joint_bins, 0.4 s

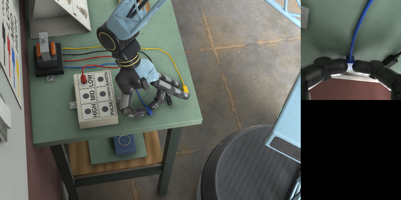R joints -30 45 -13 114 32 51 110, 497 229 9, -44 12 -89, -45 -89 10, 6, tips 0 -17 157, 30 116 164, 0 12 159, -30 111 168. Torso joints 495. Camera 234 774 1142, 21 -44 -87, -86 -50 4

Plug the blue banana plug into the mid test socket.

126 97 124 152 149 101 109 0 128 128 128 128 124 130 128 128 128 128 127 129 128
